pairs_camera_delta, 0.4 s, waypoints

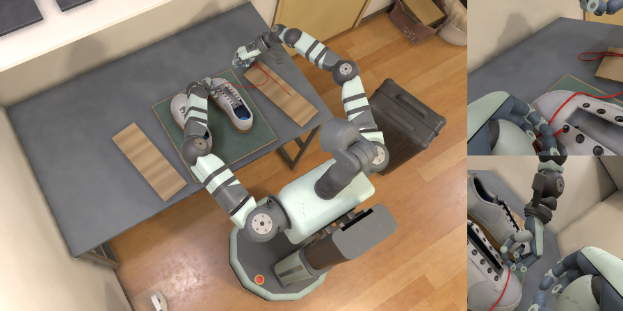R 23 -346 1563, -34 44 83, -90 11 -42, 0, tips 15 31 90, 16 48 92, 6 36 63, -8 34 56. L -70 -254 1614, 45 35 82, 26 83 -49, 0, tips 13 -33 91, 16 -42 93, 5 -37 57, -8 -34 50. Base. Camera 2260, 6 -35 -94

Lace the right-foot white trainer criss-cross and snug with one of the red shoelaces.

R: position x=+0 y=+0 z=+0 thumb thumb_x=+0 thumb_y=+0 thumb_z=+0 index index_x=+0 index_y=+0 index_z=+0 middle middle_x=+0 middle_y=+0 middle_z=+0 ring ring_x=+0 ring_y=+0 ring_z=-1 | L: position x=+0 y=-1 z=-2 thumb thumb_x=+2 thumb_y=-8 thumb_z=-4 index index_x=+2 index_y=+8 index_z=-6 middle middle_x=+0 middle_y=+0 middle_z=-3 ring ring_x=+0 ring_y=-1 ring_z=-2 | base forward=+0 left=+0 turn_left=+0.0
